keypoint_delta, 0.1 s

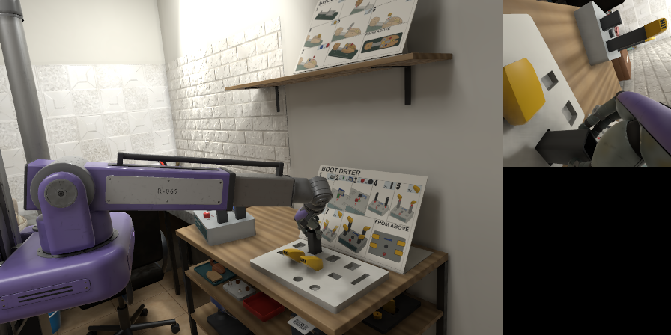R 166 443 1053, 38 88 28, -59 0 80, 32, tips 15 24 122, 24 71 123, 7 71 123, -9 31 78, -18 32 70. Camera 529, -2 19 98, 100 9 0

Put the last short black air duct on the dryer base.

R500500500488500516512500484t500504500i500493500m500496500r500500499l501500500
